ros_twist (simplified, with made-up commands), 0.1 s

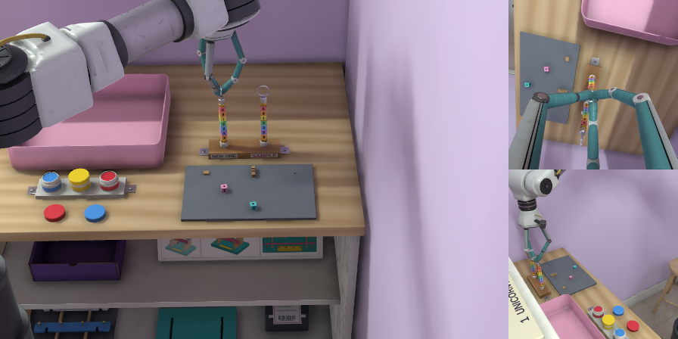R 652 -7 170, 0 0 -100, 94 35 0, 0, tips 0 -6 197, 4 2 197, -4 2 197. Base. Camera -436 -1002 1231, 58 48 -66, 63 -78 -2

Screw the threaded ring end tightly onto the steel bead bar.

twist: {linear: {x: -0.013, y: -0.003, z: 0.008}, angular: {x: 0.01, y: 0.00, z: 1.84}}
gripper: {position: 0.006}
thumb: {thumb_x: 0.000, thumb_y: -0.026, thumb_z: 0.013}
index: {index_x: 0.003, index_y: -0.008, index_z: 0.012}
middle: {middle_x: -0.027, middle_y: 0.016, middle_z: 0.015}
cmd_vel: {linear: {x: 0.000, y: 0.000}, angular: {z: 0.00}}
